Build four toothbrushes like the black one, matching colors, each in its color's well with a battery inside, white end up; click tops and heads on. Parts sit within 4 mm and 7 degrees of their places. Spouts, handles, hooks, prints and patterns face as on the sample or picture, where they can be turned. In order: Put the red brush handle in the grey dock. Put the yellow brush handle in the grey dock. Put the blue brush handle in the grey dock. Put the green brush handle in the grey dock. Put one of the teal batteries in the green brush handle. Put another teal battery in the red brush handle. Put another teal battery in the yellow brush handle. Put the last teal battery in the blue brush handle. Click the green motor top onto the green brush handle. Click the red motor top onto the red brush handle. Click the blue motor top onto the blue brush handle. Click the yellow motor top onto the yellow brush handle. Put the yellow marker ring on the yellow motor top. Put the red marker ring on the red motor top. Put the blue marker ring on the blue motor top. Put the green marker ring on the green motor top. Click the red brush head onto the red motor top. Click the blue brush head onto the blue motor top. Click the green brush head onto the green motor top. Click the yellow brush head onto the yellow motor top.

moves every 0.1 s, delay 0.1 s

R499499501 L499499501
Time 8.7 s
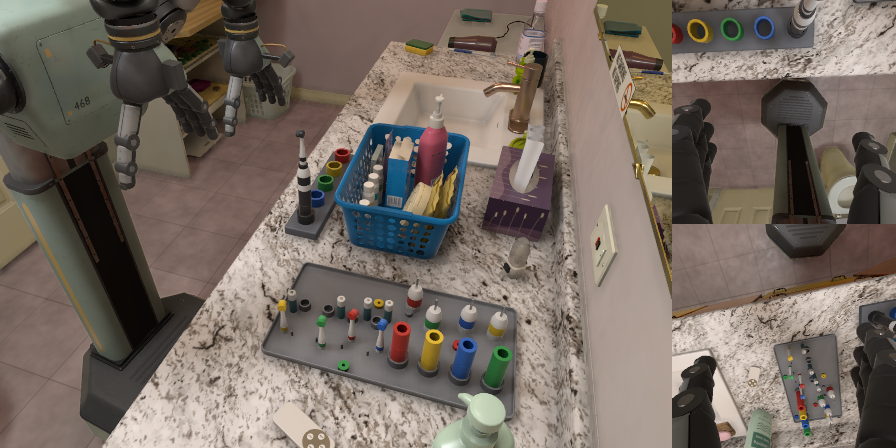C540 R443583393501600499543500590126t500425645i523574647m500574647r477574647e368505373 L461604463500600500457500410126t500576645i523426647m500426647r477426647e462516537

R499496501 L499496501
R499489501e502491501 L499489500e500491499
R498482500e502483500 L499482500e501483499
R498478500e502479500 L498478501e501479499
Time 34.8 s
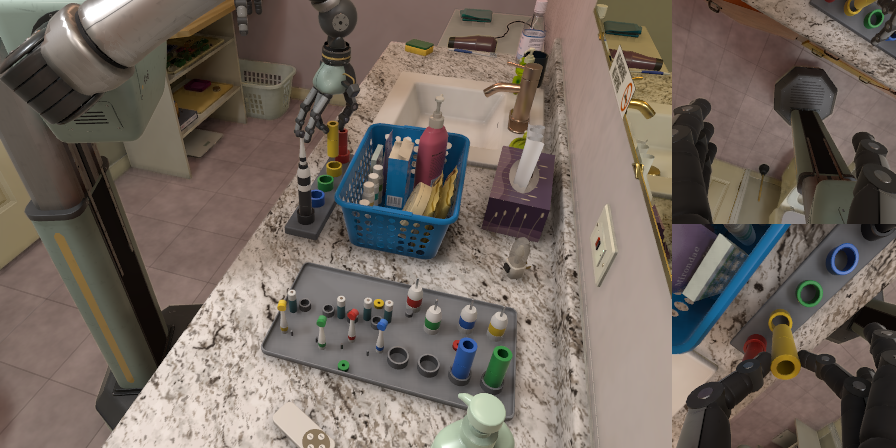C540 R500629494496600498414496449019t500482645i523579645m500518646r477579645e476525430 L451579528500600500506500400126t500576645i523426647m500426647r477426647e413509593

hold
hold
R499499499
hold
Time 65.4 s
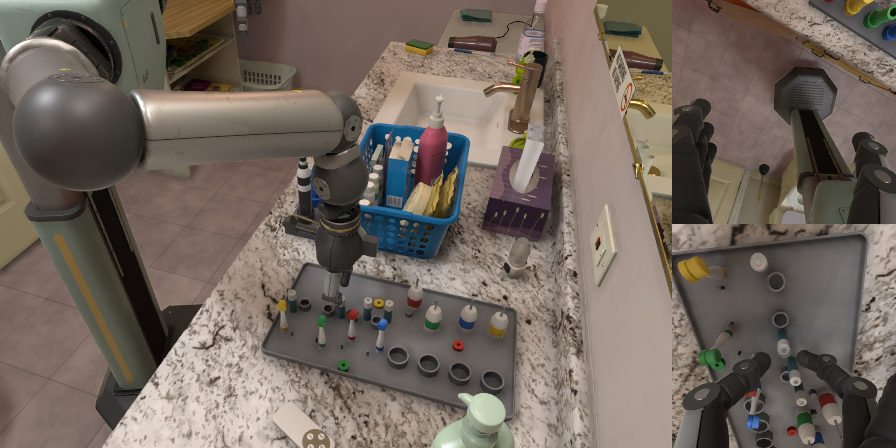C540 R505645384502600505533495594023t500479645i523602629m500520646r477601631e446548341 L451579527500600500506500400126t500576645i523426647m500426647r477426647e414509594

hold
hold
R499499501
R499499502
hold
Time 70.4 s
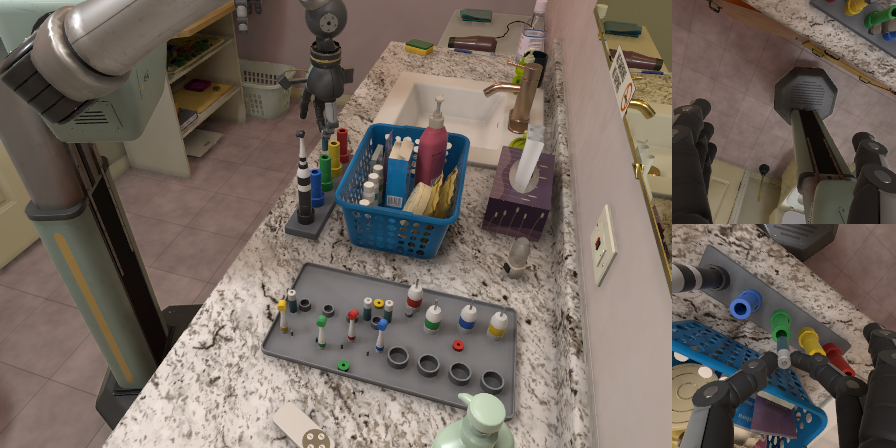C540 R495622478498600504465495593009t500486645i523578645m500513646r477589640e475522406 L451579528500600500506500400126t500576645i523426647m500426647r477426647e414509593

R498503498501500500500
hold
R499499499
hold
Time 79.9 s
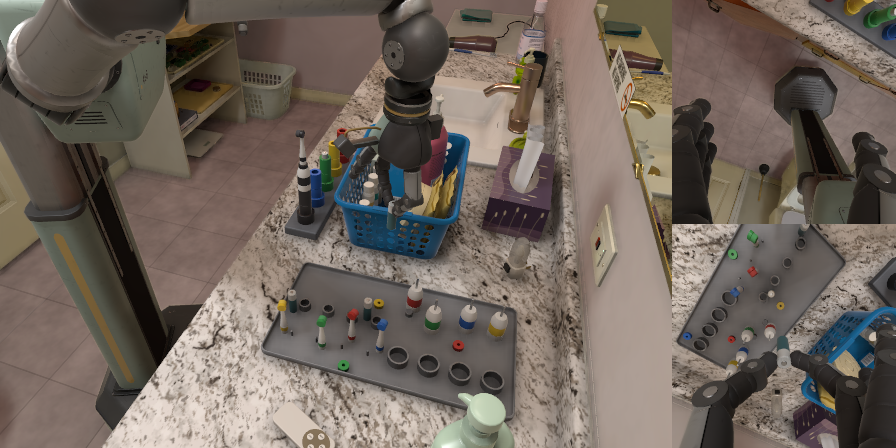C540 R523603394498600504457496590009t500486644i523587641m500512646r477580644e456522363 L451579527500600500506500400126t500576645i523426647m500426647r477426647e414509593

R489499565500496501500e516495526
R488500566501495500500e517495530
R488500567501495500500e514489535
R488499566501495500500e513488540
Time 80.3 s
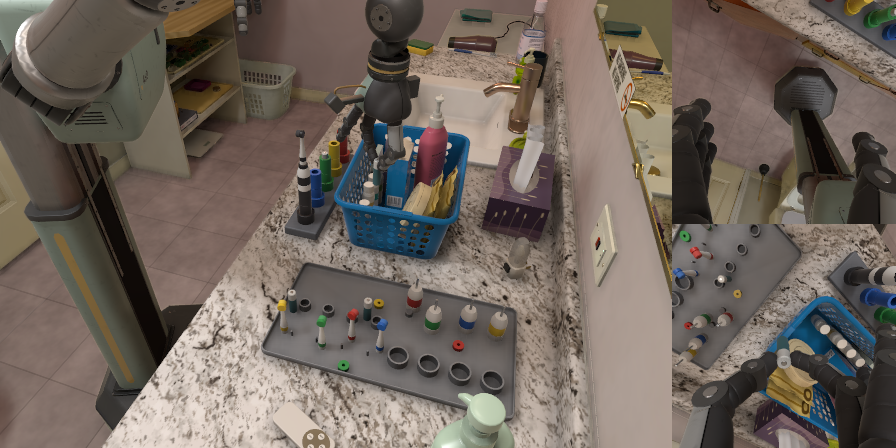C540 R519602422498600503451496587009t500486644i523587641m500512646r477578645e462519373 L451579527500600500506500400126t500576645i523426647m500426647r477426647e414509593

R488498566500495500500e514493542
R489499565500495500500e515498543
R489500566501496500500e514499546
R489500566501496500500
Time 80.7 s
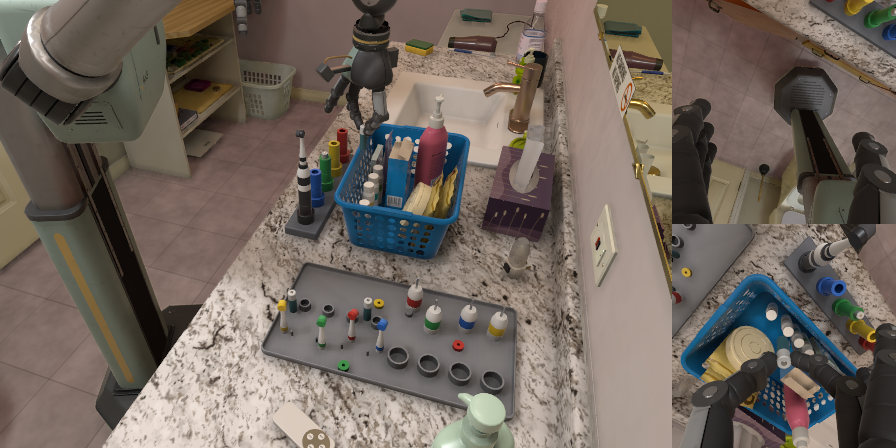C540 R514602451497600503445496583009t500486644i523587641m500512646r477578645e468515392 L451579528500600500506500400126t500576645i523426647m500426647r477426647e414509593

R489499566501495500500
R488499565501495499500
R488501565500496499500
R489503562500497500500e498507558
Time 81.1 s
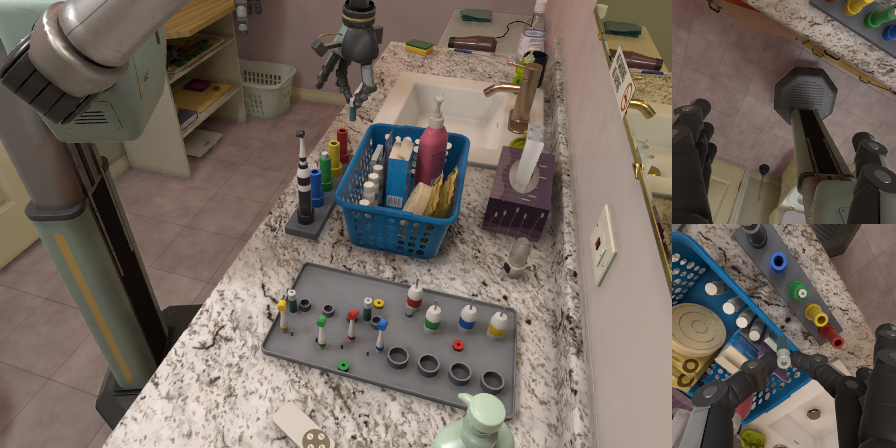C540 R510602480497600503439495579009t500486644i523587641m500512646r477578645e472516414 L451579528500600500506500400126t500576645i523426647m500426647r477426647e414509593

R491512554501497500500e498511550
R492523542501497499500
R495534527
R497540515501499500500
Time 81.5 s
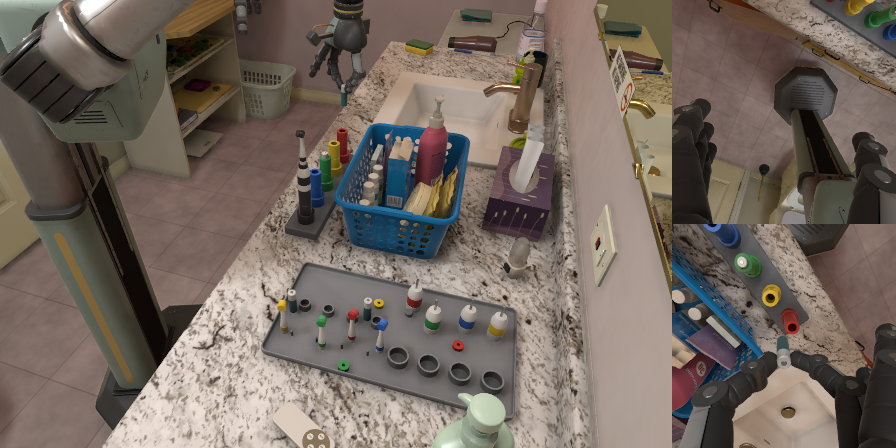C540 R505608504497600503435496576009t500486644i523587641m500512646r477578645e471520435 L451579528500600500506500400126t500576645i523426647m500426647r477426647e414509593

R498535505501499500500
R498525500
R499512499
hold
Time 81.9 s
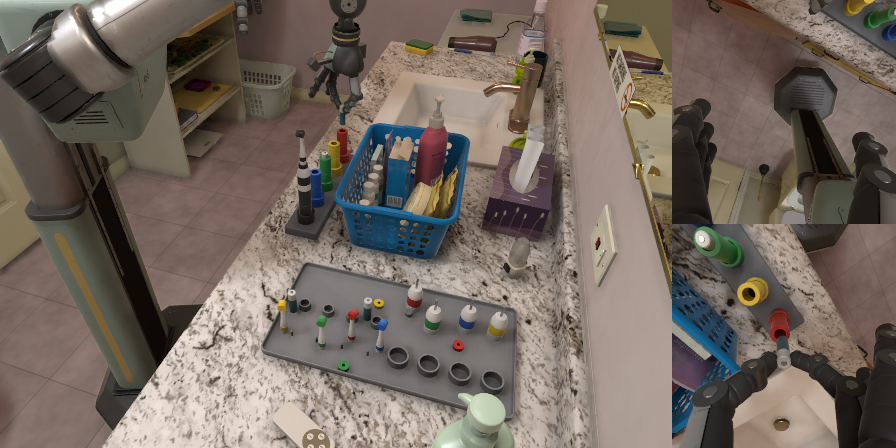C540 R505623509497600503435495576009t500486644i523587641m500512646r477578645e475529440 L451579528500600500506500400126t500576645i523426647m500426647r477426647e414509593

hold
hold
R499499498
hold
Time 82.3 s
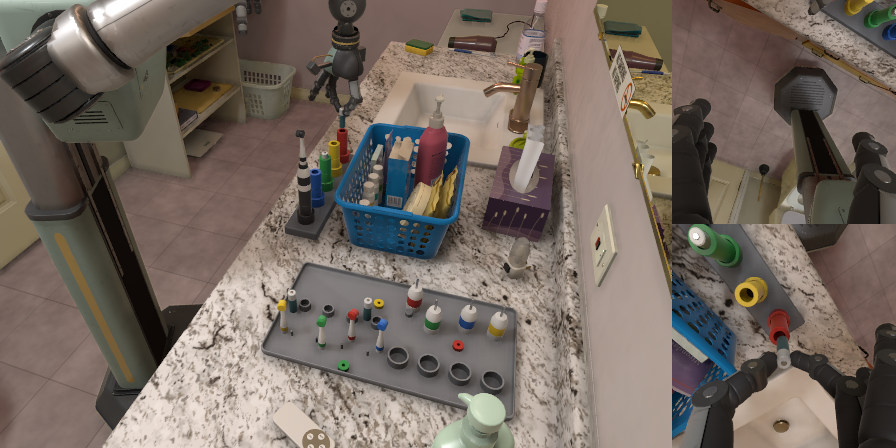C540 R505624509497600504435495576009t500486644i523587641m500512646r477578645e475530439 L451579528500600500506500400126t500576645i523426647m500426647r477426647e414509593

R499500497
R499501496
R498502496
R498502497
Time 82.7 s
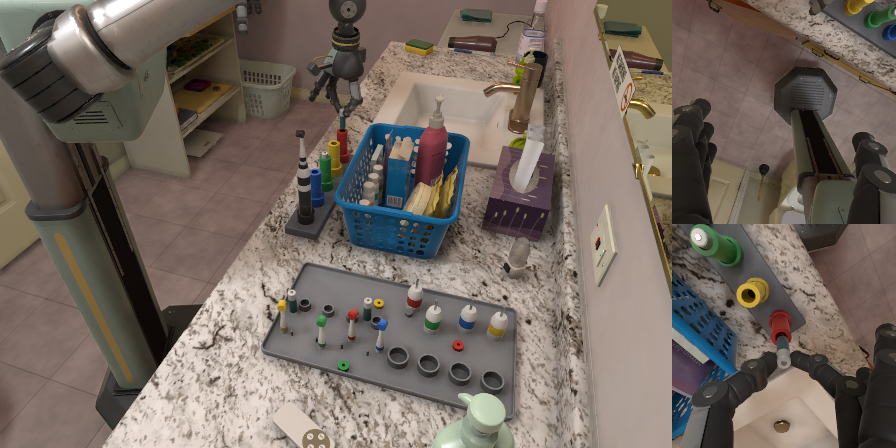C540 R505624508497600504435495576009t500486644i523587641m500512646r477578645e476530439 L451579528500600500506500400126t500576645i523426647m500426647r477426647e414509593

R499502498
R499503498
R499505499
R499508499
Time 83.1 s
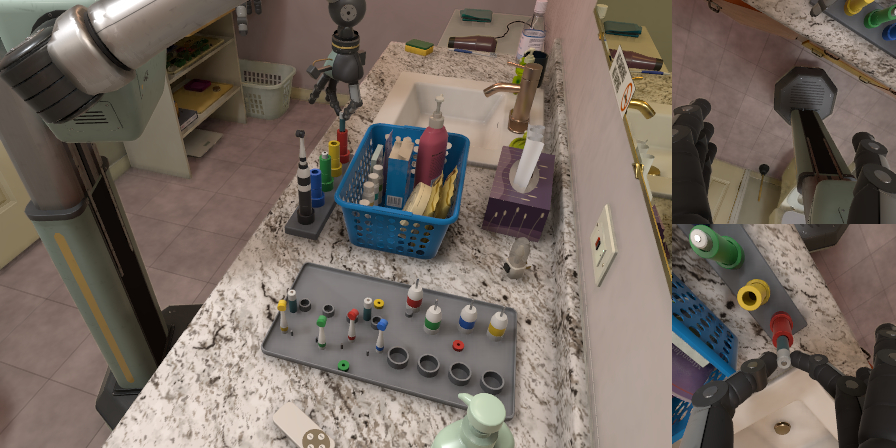C540 R505626507497600504435495576009t500486644i523587641m500512646r477578645e476531438 L451579528500600500506500400126t500576645i523426647m500426647r477426647e414509593

R499511499
R499512499
R499512499
R499511499
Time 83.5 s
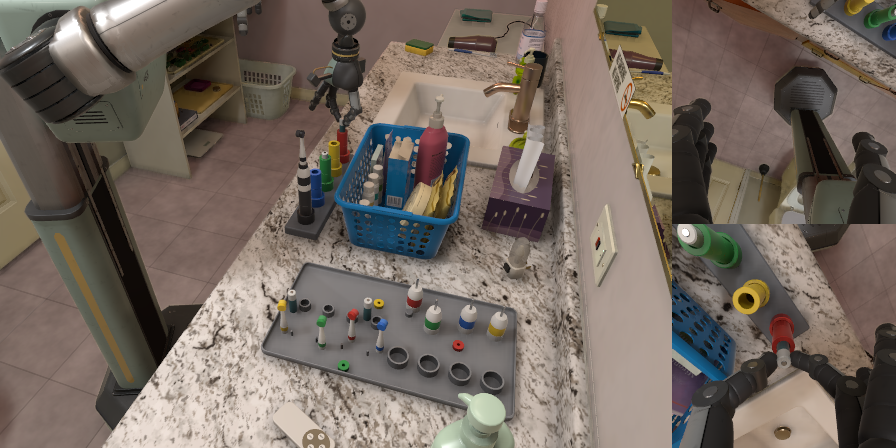C540 R505631508497600503435495576009t500486644i523587641m500512646r477578645e477534439 L451579528500600500506500400126t500576645i523426647m500426647r477426647e414509593

R499507499
R498503498
hold
hold
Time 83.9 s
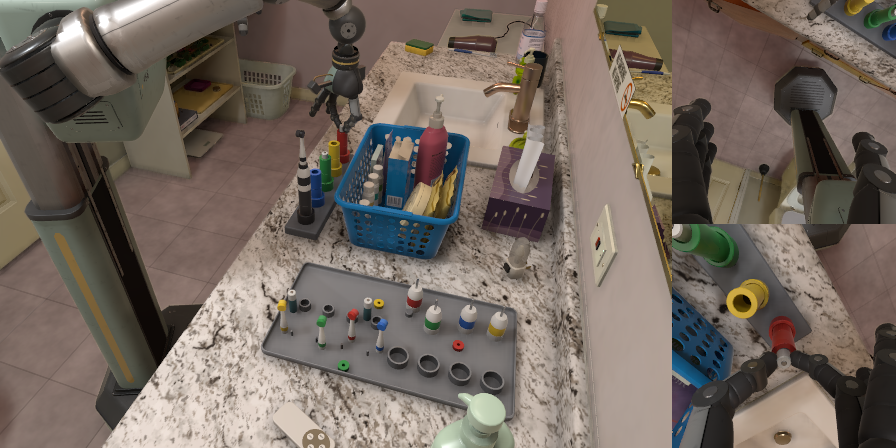C540 R505634508497600504435495576009t500486644i523587641m500512646r477578645e478536439 L451579528500600500506500400126t500576645i523426647m500426647r477426647e414509593

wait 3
R499499498
hold
R499499498m500485494
hold
hold
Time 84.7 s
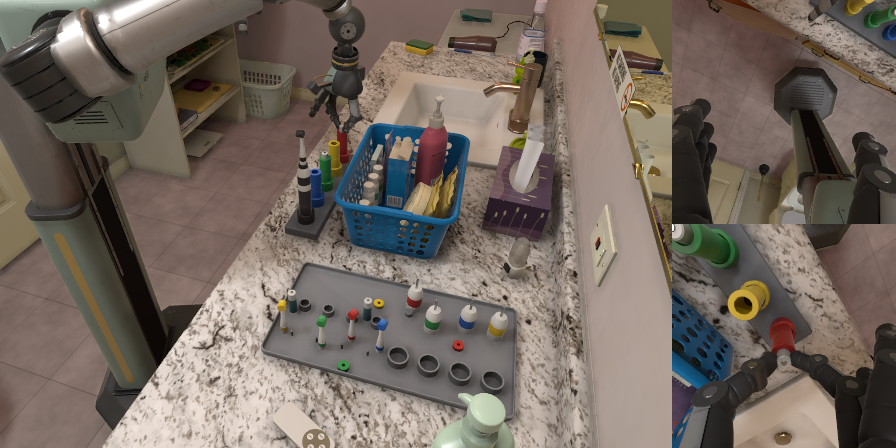C540 R505634507497600504435495576009t500486644i523587641m500512646r477578645e478536439 L451579528500600500506500400126t500576645i523426647m500426647r477426647e414509593

R499500498t500505498m500492497
R499500497t500499500m500499500
R499500497m500501500
Rt500499500
Rm500501500
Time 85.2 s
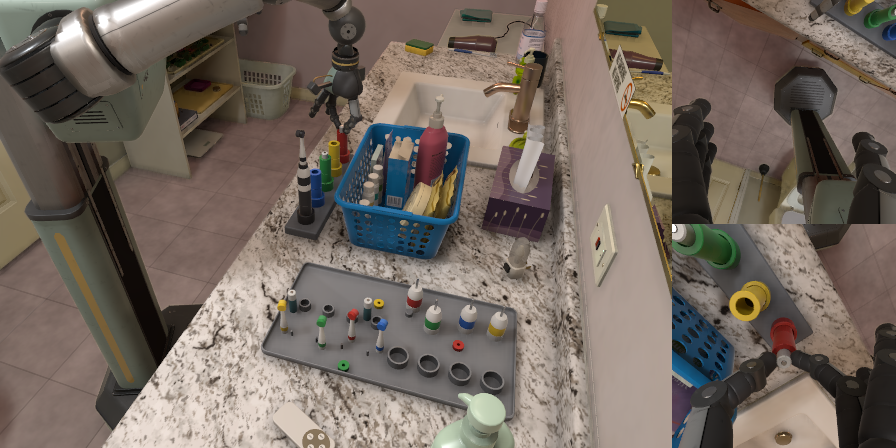C540 R505634507497600504435495576011t500484645i523587641m500513647r477578645e478536438 L451579528500600500506500400126t500576645i523426647m500426647r477426647e414509593

Rt500499500i500501499m500502500r500502499
Rt500495500i500502499m500506500r500503499
Rt500494500i500509494m500507500r500513493
R499499498t500496500i500509493m500507500r500517490
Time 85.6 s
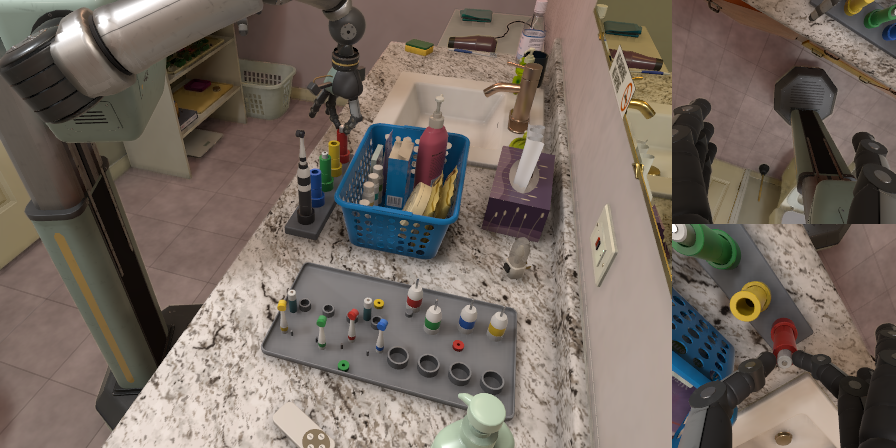C540 R505634507497600504435495576015t500483645i523588641m500516646r477579644e478536438 L451579528500600500506500400126t500576645i523426647m500426647r477426647e414509593

R499496499i500506495m500504500r500516490
R499490499t500499500i500504497m500500501r500512491
R499482499i500505496m500499500r500508494
R499467498m500498500
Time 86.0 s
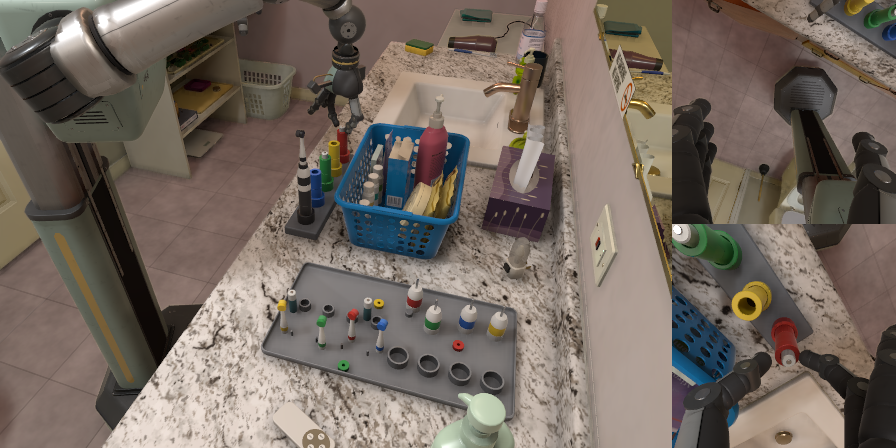C540 R505633507497600504435495576025t500479645i523593637m500522646r477597633e478535438 L451579528500600500506500400126t500576645i523426647m500426647r477426647e414509593

R500455496i500504497
R503453488i500504497
R507459479i500504497
R514470467i500504496
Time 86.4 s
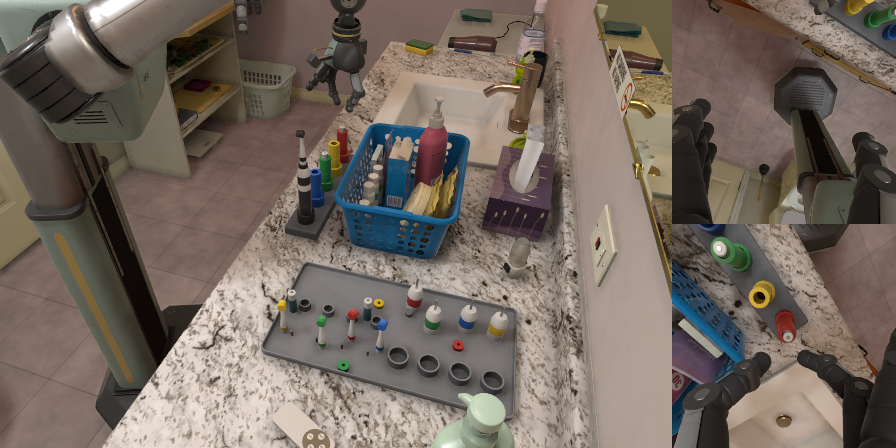C540 R506617505497600504435495575024t500479645i523597634m500520646r477602629e475526435 L451579528500600500506500400126t500576645i523426647m500426647r477426647e414509593

R519482456i500504496
R521493446
R520499440e500494457
R515501437
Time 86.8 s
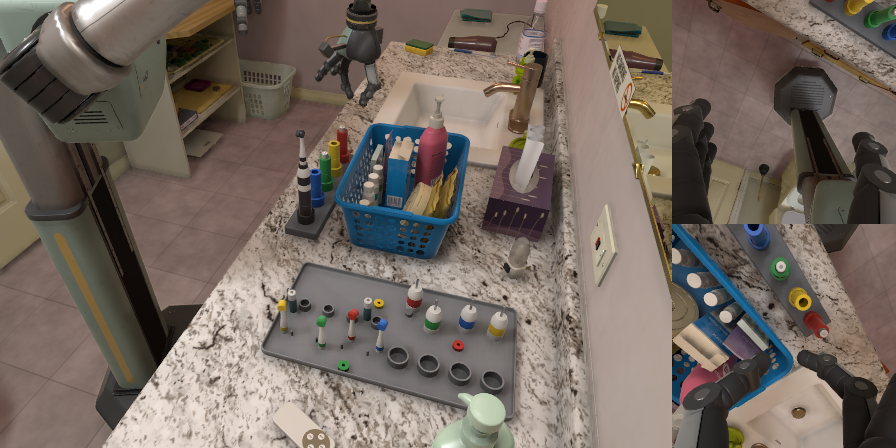C540 R515608484497600504435495575024t500479645i523602630m500520646r477602630e474520416 L451579528500600500506500400126t500576645i523426647m500426647r477426647e414509593

R509501436
R505502436500500500500
R502502436
R500502435e487499454
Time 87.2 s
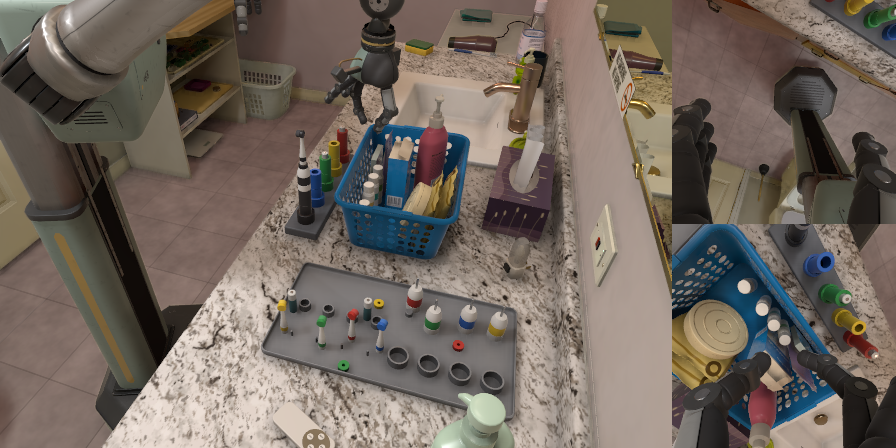C540 R519608460497600504434495575024t500479645i523602629m500520646r477602630e473519400 L451579528500600500506500400126t500576645i523426647m500426647r477426647e413509594

R498502435e484498457
R496502436e482500459
R495502436
R495502436
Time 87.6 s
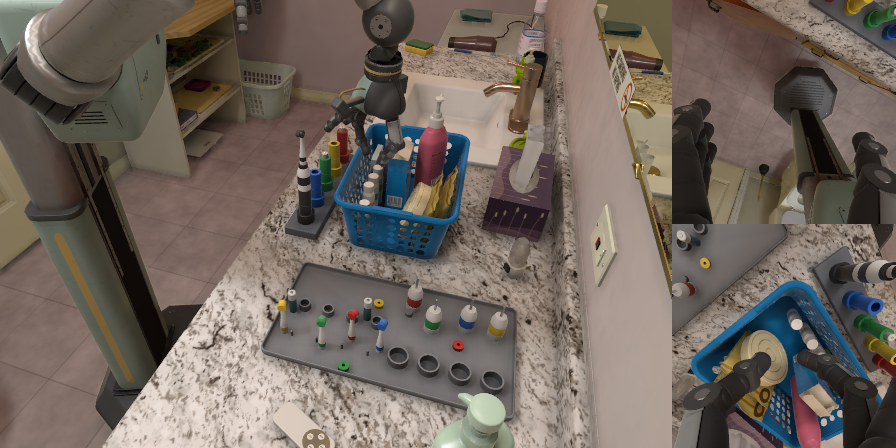C540 R519610428497600504434495575024t500479645i523602629m500520646r477602630e463519375 L451579527500600500506500400126t500576645i523426647m500426647r477426647e414509594

R495502436
R495503437500499500500e480505470
R496506440e482506474
R496514449e488510479
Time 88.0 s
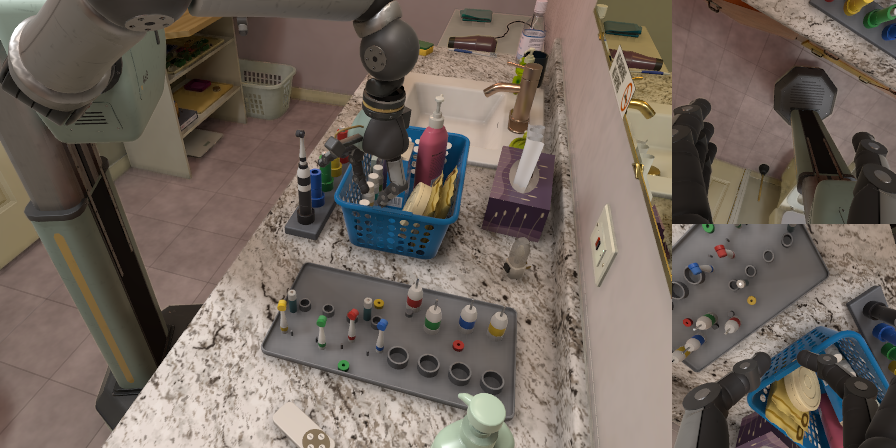C540 R517611403497600504434495575024t500479645i523602629m500520646r477602630e456521363 L451579527500600500506500400126t500576645i523426647m500426647r477426647e414509594

R496524459e495521480
R497538472e502530482
R498549484e508536486
R499552493e511538490
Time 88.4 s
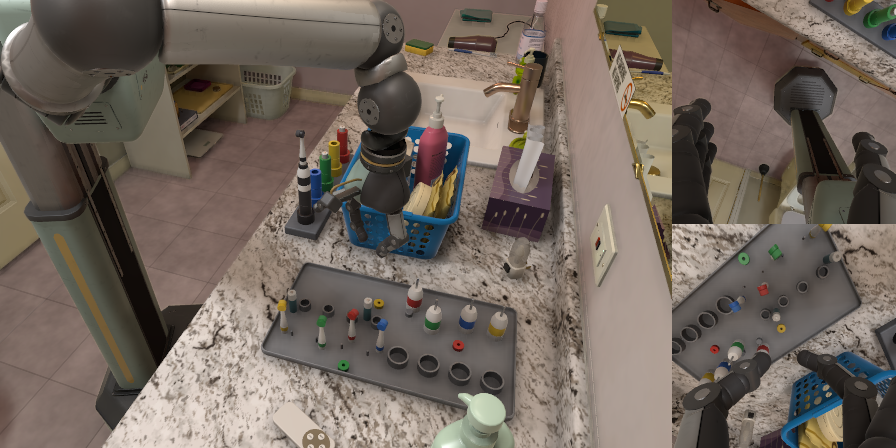C540 R516621385497600504434495575024t500479645i523602629m500520646r477602630e452530353 L451579527500600500506500400126t500576645i523426647m500426647r477426647e414509594

R499548498e511535494
R498537501e509528497
R498523501e505519498
R498510501e503511499
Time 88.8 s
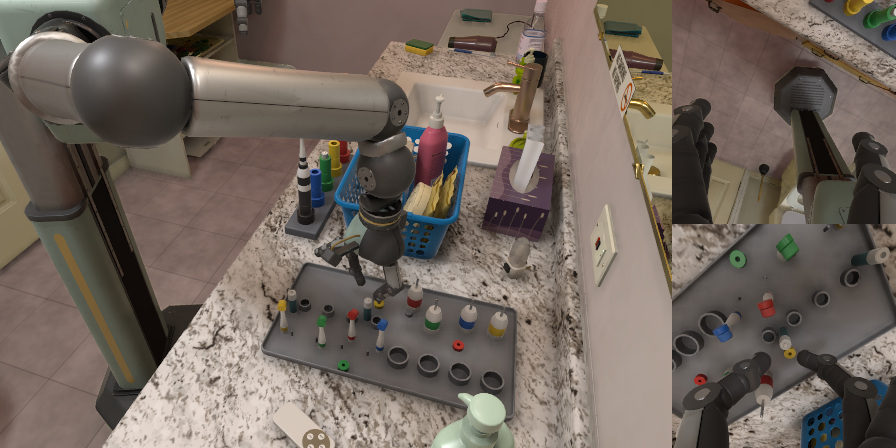C540 R516642383497600504434495575024t500479645i523602629m500520646r477602630e456544350 L451579527500600500506500400126t500576645i523426647m500426647r477426647e414509594

hold
R499499501500500500500
hold
R499500501
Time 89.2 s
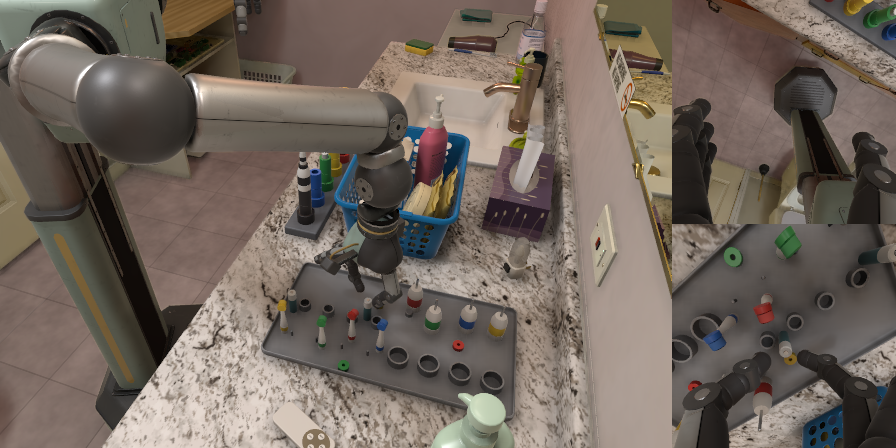C540 R516645383497600504434495575024t500479645i523602629m500520646r477602630e456547349 L451579527500600500506500400126t500576645i523426647m500426647r477426647e414509594

R499504502
R499509503500501500500
R499511503
R499510502t500502500m500499500
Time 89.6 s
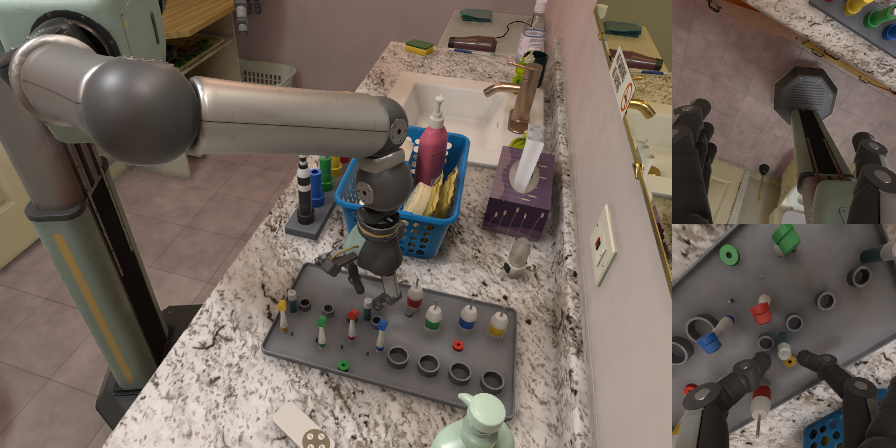C540 R516647384497600504434495575024t500479645i523602629m500520646r477602630e457548350 L451579527500600500506500400126t500576645i523426647m500426647r477426647e414509594

R499506501t500505500m500495500
R499502500500500500500
Rt500505500m500495500
Rt500505500m500495500
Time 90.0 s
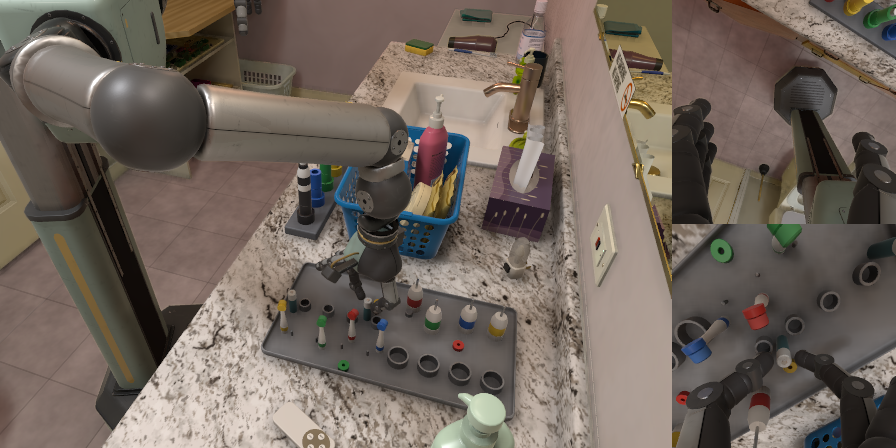C540 R516651384497600504435495576017t500482645i523602629m500517647r477602630e458549350 L451579527500600500506500400126t500576645i523426647m500426647r477426647e414509594

Rt500505500m500495500
Rt500501500m500499500
Rt500503498i500499501m500494497
R499498501t500507496i500496504m500487494r500497503
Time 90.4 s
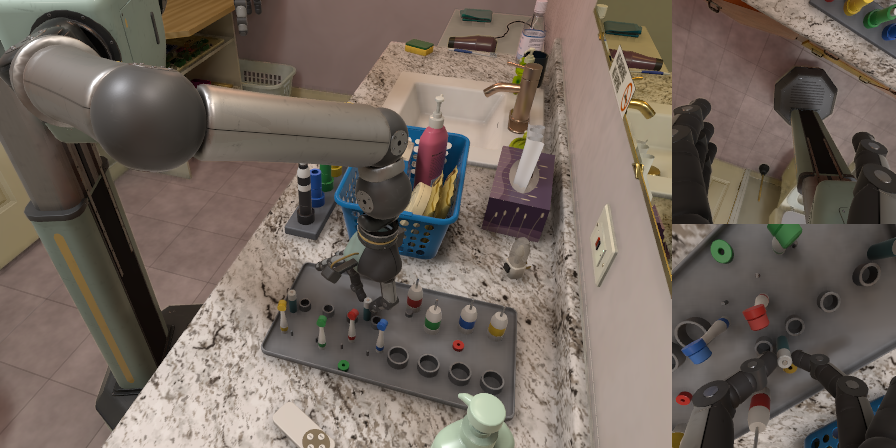C540 R516651384497600504435495576011t500485645i523602629m500514647r477602630e458549350 L451579527500600500506500400126t500576645i523426647m500426647r477426647e414509594

R499490501t500510496i500494505m500484493r500493506
R499479501t500510496i500494505r500492506
R499463500i500494505r500493506
R499449500i500494505r500494505
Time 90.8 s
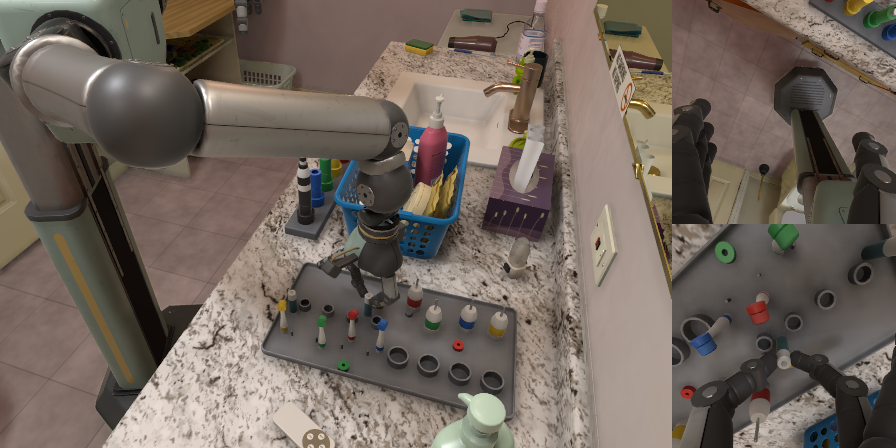C540 R516647384497600504435495576009t500486644i523597634m500512646r477597634e457548350 L451579527500600500506500400126t500576645i523426647m500426647r477426647e414509594

R499439501i500493505r500493504e493473504
R499436502r500495503e493463510
R500437508e494458516
R500444515i500496502e498460521
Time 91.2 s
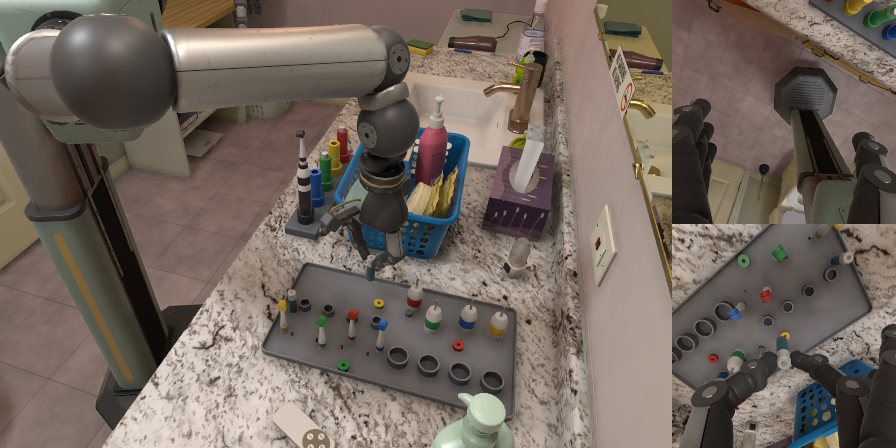C540 R516622384497600504435495576009t500486644i523590639m500512646r477586642e453536350 L451579527500600500506500400126t500576645i523426647m500426647r477426647e414509594

R500458527i500495503e502465525
R500472540e509474528
R500485554i500495502e515484529
R501494563e521491532
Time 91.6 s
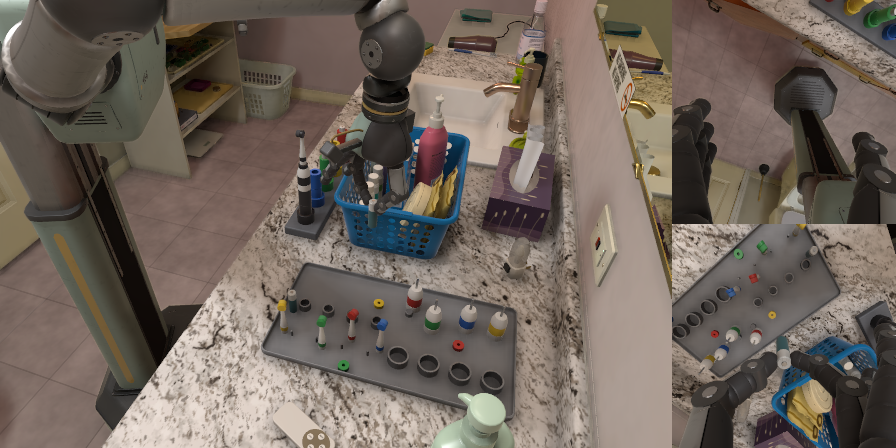C540 R516603395497600504435495576009t500486644i523585642m500512646r477583643e453521360 L451579527500600500506500400126t500576645i523426647m500426647r477426647e414509593

R500498567e524494535
R500499568i500496502e524496538
R499500567e523497541
R498500567
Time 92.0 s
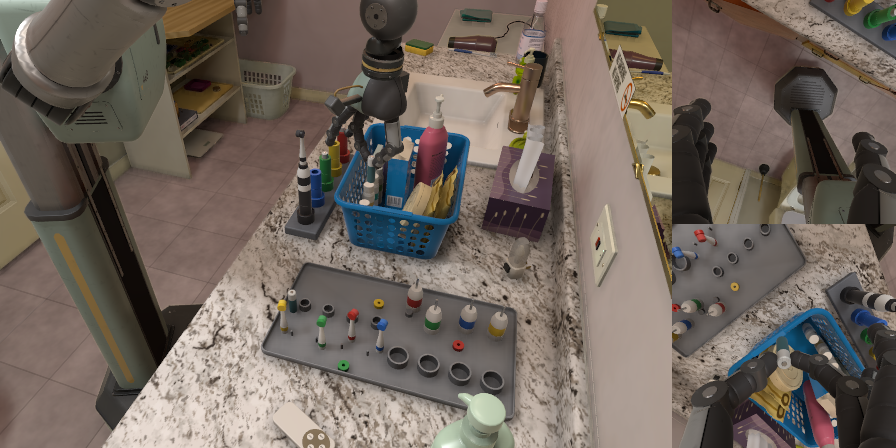C540 R517602424496600503435495576009t500486644i523581644m500512646r477583643e462518374 L451579527500600500506500400126t500576645i523426647m500426647r477426647e414509593

R496499567
R494499566e512493550
R490499564e507491550
R485499565500500499500e507497548
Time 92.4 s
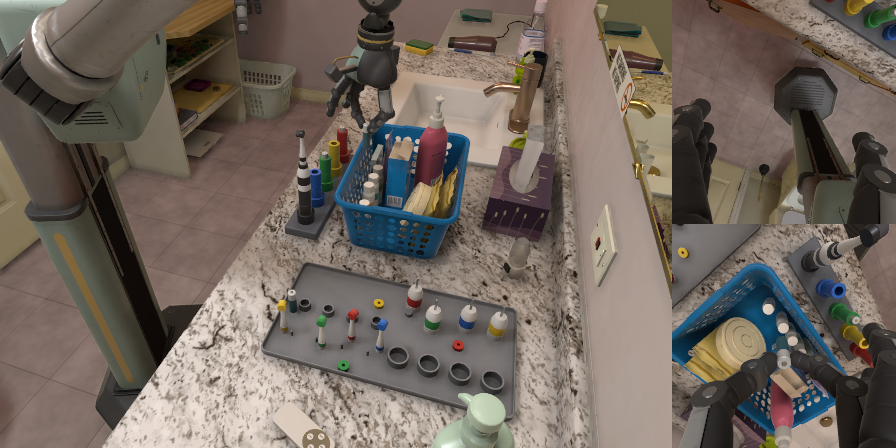C540 R516603453496600503435495576009t500486644i523578645m500512646r477583643e469516394 L451579527500600500506500400126t500576645i523426647m500426647r477426647e414509593

R478501562e507503543
R474503557e505504540
R474512548e506508533
R478523537
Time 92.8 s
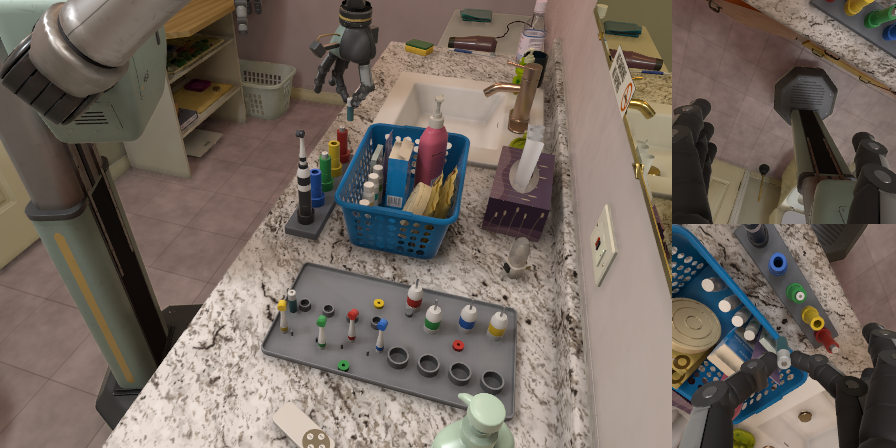C540 R507603481497600503435496576009t500486644i523578645m500512646r477583643e471516414 L451579528500600500506500400126t500576645i523426647m500426647r477426647e413509593

R485535524
R491541513
R495536505
R498524500
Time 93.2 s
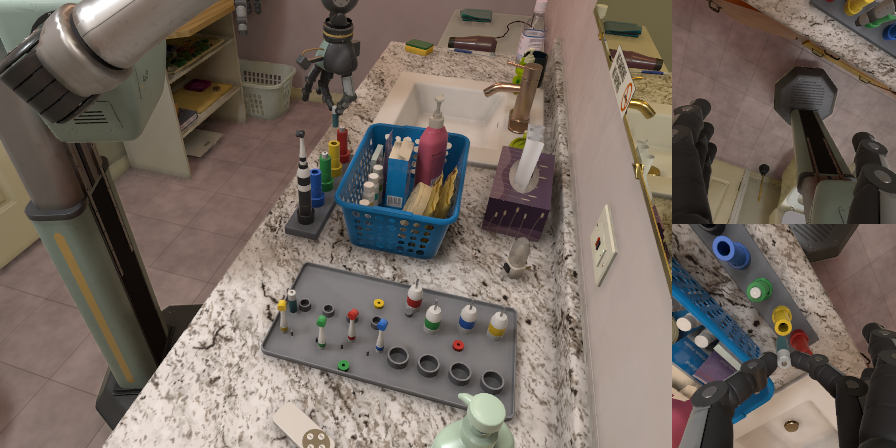C540 R501617493496600503435495576009t500486644i523578645m500512646r477583643e476524422 L451579528500600500506500400126t500576645i523426647m500426647r477426647e414509593

R498511499
R498503499
hold
hold
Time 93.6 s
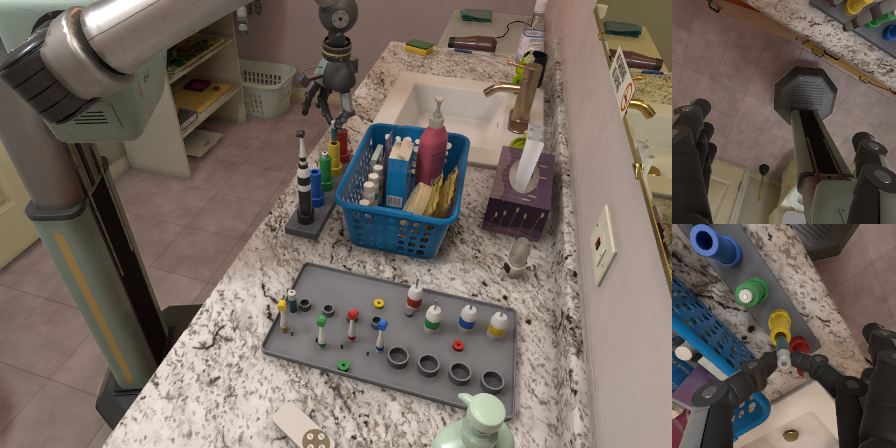C540 R500624493496600504435495576009t500486644i523578645m500512646r477583643e478528423 L451579528500600500506500400126t500576645i523426647m500426647r477426647e414509593

R499501497501500500500
R499504495502500500500
R499504496
R499504498
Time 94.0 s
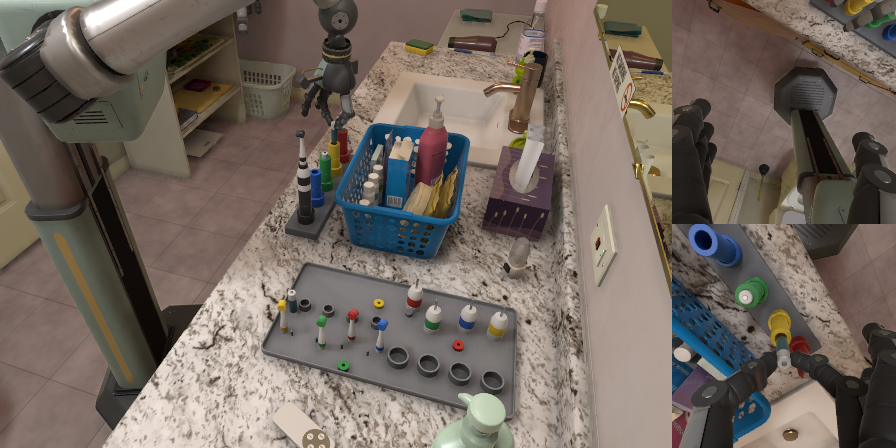C540 R500625493497600505435494575009t500486644i523578645m500512646r477583643e479528421 L451579528500600500506500400126t500576645i523426647m500426647r477426647e414509593

R498507499
R498510499
R498512499
R499512499
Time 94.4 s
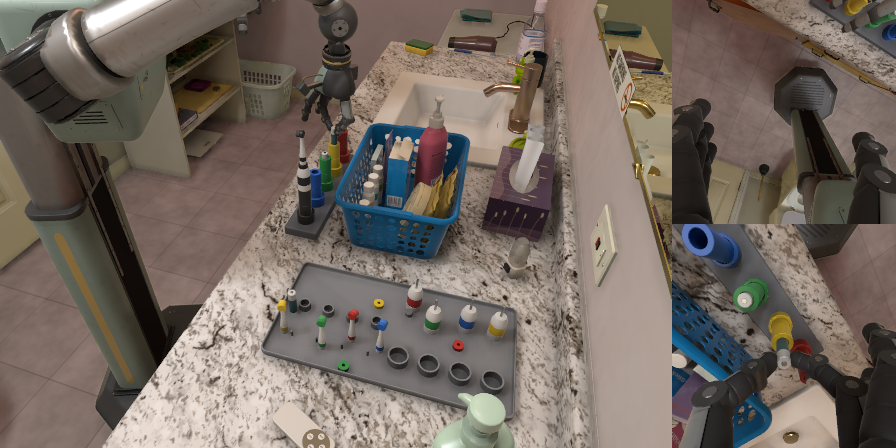C540 R500628493497600505435494575009t500486644i523578645m500512646r477583643e480530421 L451579528500600500506500400126t500576645i523426647m500426647r477426647e414509593

R499512498
R499510498
R499505499
R499501499
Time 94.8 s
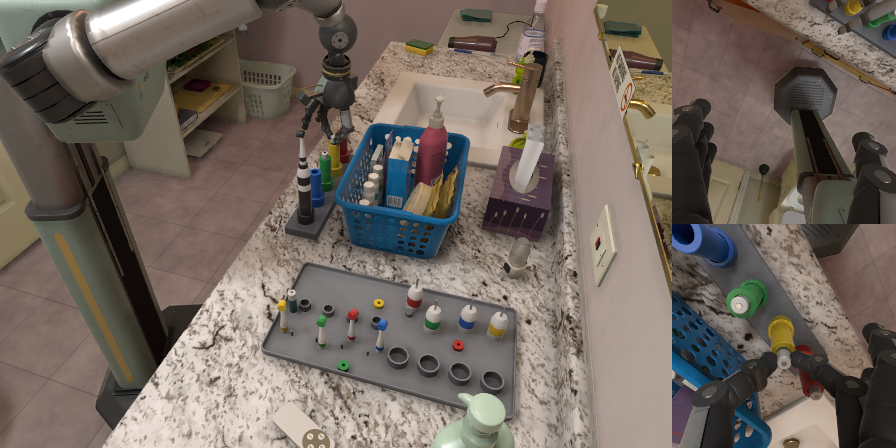C540 R500634493496600505435494575009t500486644i523578645m500512646r477583643e481533421 L451579528500600500506500400126t500576645i523426647m500426647r477426647e414509593

hold
hold
R499500499t500505498m500493497r500503498
Rt500499500m500499500r500501500
Rm500501500
